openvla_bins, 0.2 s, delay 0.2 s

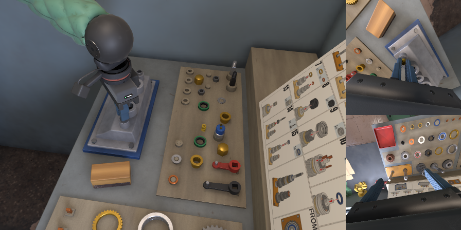R -94 290 12, -2 65 76, 6 -75 65, 110. L -123 -5 657, -2 65 76, -53 -65 55, 11. Base. Camera 601, 2 -65 -76

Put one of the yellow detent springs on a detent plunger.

128 128 128 128 128 128 255 128 128 127 128 128 128 51 128 128 128
